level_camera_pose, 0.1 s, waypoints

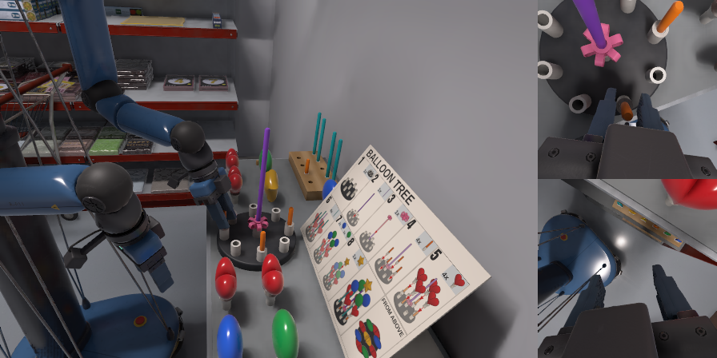R -192 501 442, 15 98 16, 76 -1 -65, 63. L -76 530 648, 39 91 -15, -36 0 -93, 30. Base. Camera 622, 3 53 85, 100 -6 0
R452625361515598516576499435063 L481632412539591485464500407030 B500500500

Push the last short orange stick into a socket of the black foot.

L481627412539591485464500407030
